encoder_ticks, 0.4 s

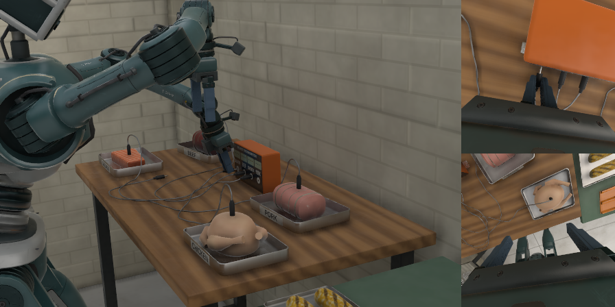R joints 118 35 -92 104 -64 98 -109, 400 -117 1164, 0 0 -100, 0 -100 0, 110. L joints 97 49 -119 87 -99 54 -128, 563 313 894, 30 4 -95, 15 -99 0, 11. Torso joints 422. Base. Camera 86 -1483 1446, 25 93 -26, 96 -28 -5
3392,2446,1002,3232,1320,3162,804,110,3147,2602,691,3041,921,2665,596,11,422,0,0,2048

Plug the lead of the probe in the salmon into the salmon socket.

3390,2443,1000,3226,1318,3163,800,110,3128,2567,708,2960,958,2663,541,0,422,0,0,2048
